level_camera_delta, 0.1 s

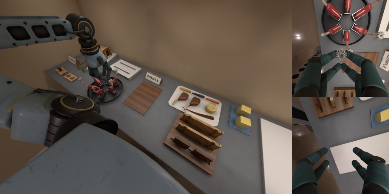R 441 310 -20, -1 100 0, 76 0 65, 59, tips 19 -38 131, 19 38 131, -19 37 131, -19 -37 131. L -220 332 395, 1 100 1, 57 -1 82, 9, tips 19 14 131, 19 -11 131, -19 -4 131, -19 8 131. Base. Head 41 52. Camera 529, 0 78 62, 100 0 0

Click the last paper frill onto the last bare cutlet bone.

R500500500500500500501t500500500i500500500m500501500r500499500 L445502475499508501491t500495498i500509497m500510495r500491496 B500500500 E500500
